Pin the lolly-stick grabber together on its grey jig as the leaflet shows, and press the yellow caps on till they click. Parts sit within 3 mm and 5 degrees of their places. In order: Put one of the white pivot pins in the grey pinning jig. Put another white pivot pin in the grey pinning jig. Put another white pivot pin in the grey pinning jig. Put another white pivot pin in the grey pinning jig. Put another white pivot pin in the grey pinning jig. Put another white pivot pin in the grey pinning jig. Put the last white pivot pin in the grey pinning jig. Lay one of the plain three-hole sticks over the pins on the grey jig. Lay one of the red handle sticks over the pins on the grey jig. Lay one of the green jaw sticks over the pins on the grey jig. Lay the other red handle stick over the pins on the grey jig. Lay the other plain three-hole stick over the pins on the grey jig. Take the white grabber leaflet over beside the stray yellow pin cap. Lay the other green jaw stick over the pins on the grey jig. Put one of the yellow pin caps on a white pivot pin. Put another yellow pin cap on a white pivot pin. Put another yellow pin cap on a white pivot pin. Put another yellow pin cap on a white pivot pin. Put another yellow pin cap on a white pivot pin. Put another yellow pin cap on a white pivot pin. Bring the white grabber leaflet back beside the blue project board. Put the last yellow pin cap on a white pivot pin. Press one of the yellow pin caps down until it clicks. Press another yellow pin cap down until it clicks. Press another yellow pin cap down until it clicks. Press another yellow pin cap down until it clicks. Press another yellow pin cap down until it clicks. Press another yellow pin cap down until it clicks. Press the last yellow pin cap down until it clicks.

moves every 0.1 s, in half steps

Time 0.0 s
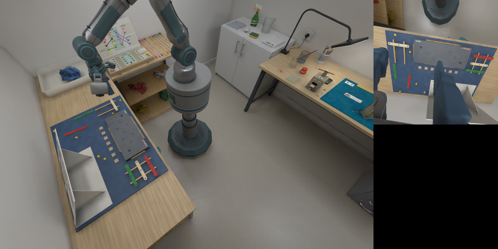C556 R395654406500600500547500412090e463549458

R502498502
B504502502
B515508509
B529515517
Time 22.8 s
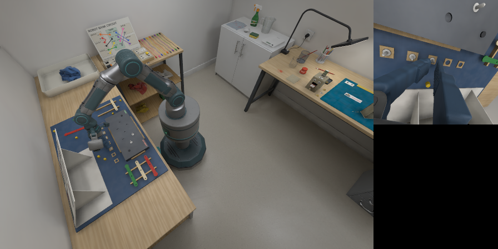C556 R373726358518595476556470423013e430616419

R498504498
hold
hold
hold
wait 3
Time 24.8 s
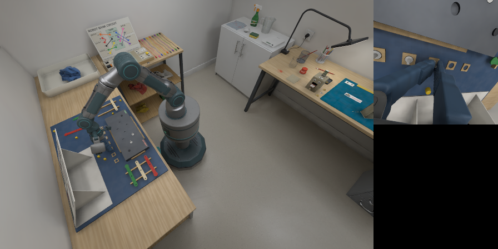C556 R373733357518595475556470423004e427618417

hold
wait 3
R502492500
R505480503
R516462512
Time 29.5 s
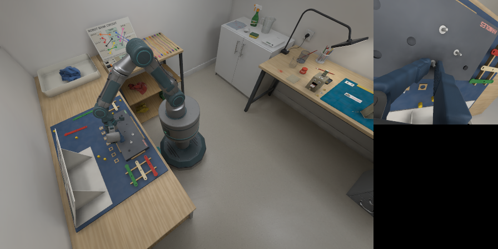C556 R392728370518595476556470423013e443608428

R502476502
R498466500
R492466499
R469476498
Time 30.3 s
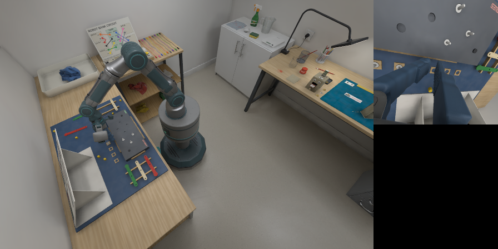C556 R376723369518595476556470423013e436611426

R435512495
R451512497
R465514497
R479512497
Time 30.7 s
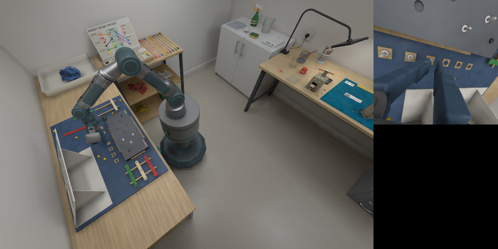C556 R366726368518595476556470423013e427616423

R490508499
R498504500
hold
hold
hold
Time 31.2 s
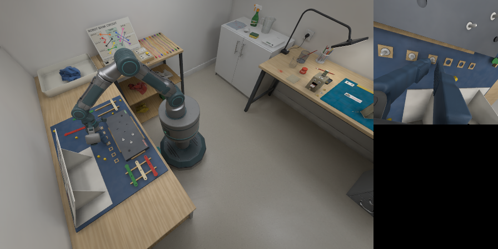C556 R365727368518595476556470423013e426617423

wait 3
R502506498
R503514495
R505522495
R503522495
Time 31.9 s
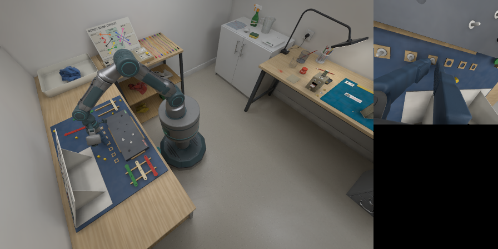C556 R365730367518595476556470423013e425618422

R504518497
R502514500
R502508502
R500504502
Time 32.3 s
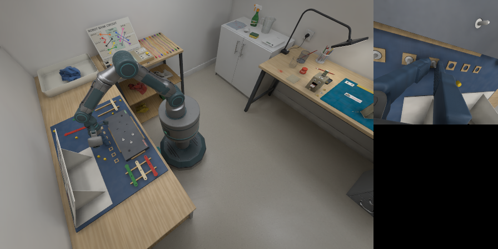C556 R366733367518595476556470423013e424619421

hold
R502500500500500500487
hold
hold
hold
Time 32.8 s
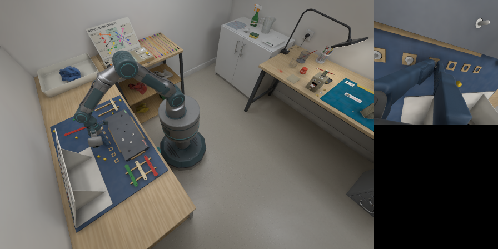C556 R366733367518595476556470423004e423619421

hold
hold
hold
hold
R502488500
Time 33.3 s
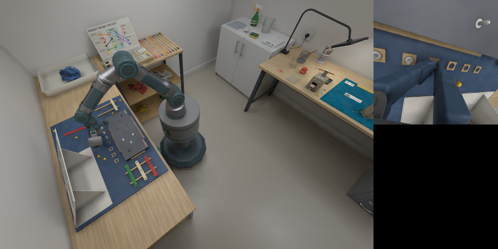C556 R366733367518595476556470423004e423619421

R506474503
R527456518
R550450537
R570460555
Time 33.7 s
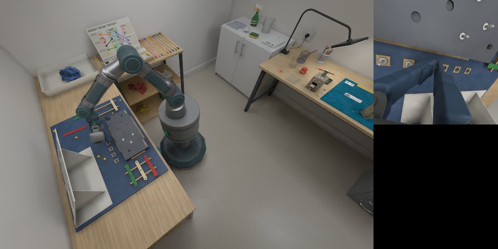C556 R372725371517595475556470423004e430614425

R581476561
R579486558
R570490551
R556496541
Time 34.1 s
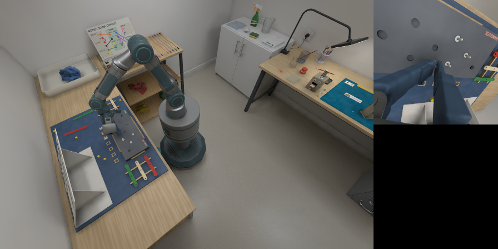C556 R386723381517595475556470423004e444607433

R545502532
R527506520
R514506512
R507504505
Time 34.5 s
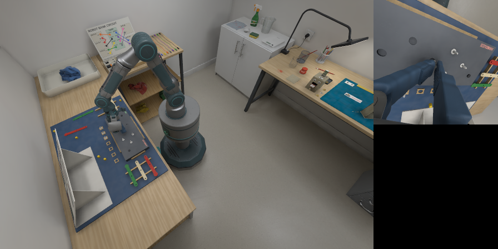C556 R392724386518595475556470423004e448605436

hold
hold
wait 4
R500504500
R500510500
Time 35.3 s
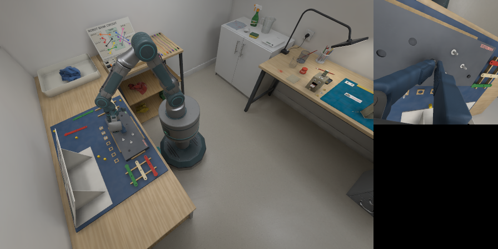C556 R392725386518595476556470423004e448605436

R500514500
R500512500
hold
R502502502
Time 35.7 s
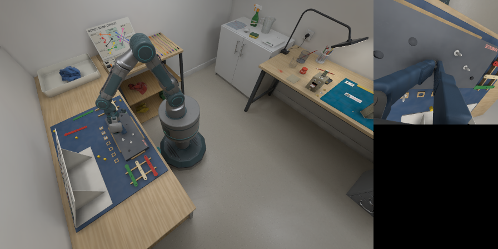C556 R392727386518595476556470423004e446606435

hold
hold
hold
R502498500500500500510
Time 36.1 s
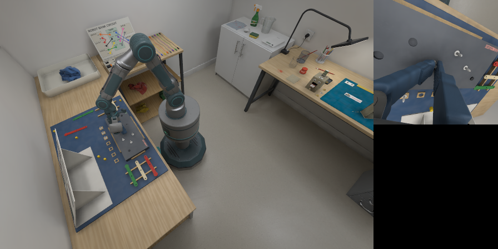C556 R392728386518595476556470423004e446606435

R502498500500500500507
hold
hold
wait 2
R500486502
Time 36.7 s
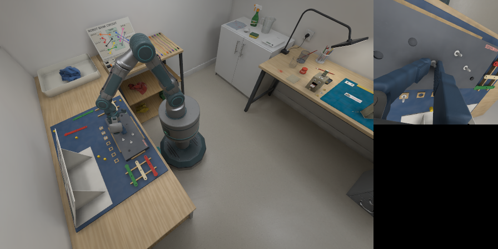C556 R392728386518595476556470423013e446606435

R500474502
R494464499
R483466496
R456478488
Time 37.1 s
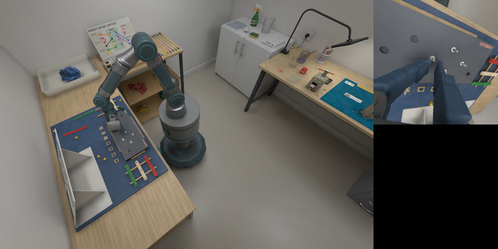C556 R390722386518595476556470423013e448605436

R431492481
R410504478
R404510477
R410512480
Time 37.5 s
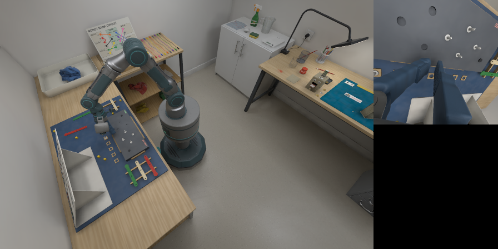C556 R373722382519595476556469423013e435611431

R423512483
R441512486
R456512488
R475512491
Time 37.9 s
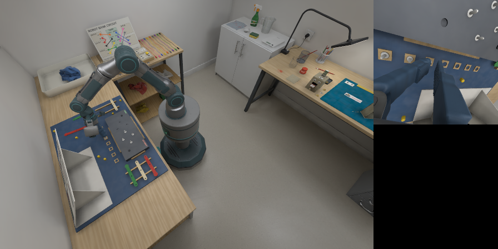C556 R360725379519595476556469423013e424617427

R487510496
hold
hold
hold
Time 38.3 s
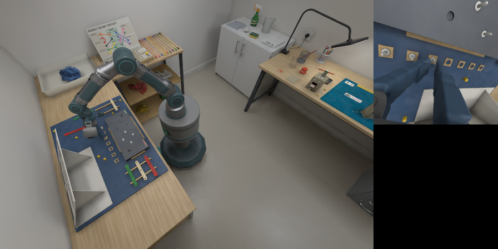C556 R358727378518595476556469423013e422618427

hold
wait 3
R504506497
R503516494
R505522493
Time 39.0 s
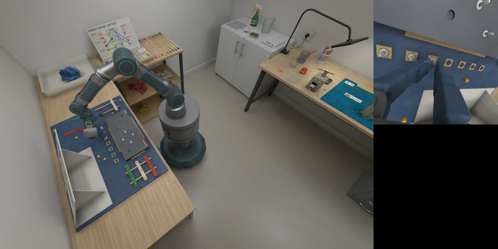C556 R358728377518595476556470423013e422619426

R503522495
R504518497
R502514500
R502508500
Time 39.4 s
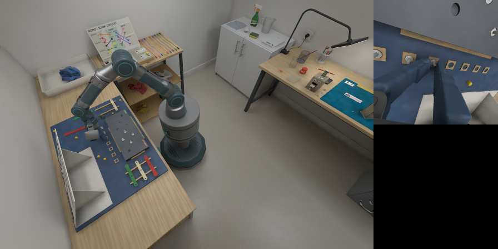C556 R358733377518595476556470423013e420620425

R502504502
hold
R502502500500500500487
hold
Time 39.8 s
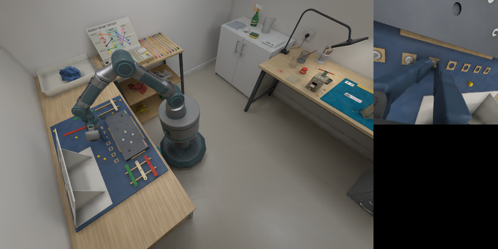C556 R358733377518595475556469423006e420620425

hold
hold
hold
hold
R502490502
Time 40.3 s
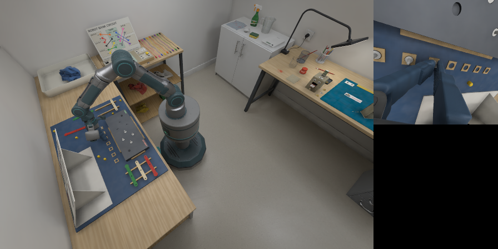C556 R358733377518595475556469423004e420620425

R506476503
R525460517
R547452534
R567460549
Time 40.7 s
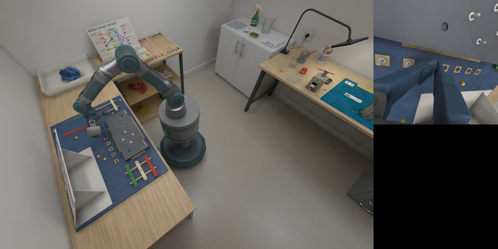C556 R363727380518595475556469423004e426616428

R581474559
R586486563
R583488561
R576490554
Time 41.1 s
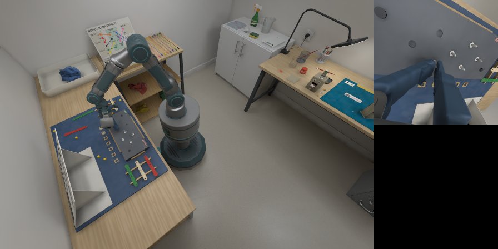C556 R381723393517595475556469423004e441608436

R565494547
R552498539
R541502531
R527506518
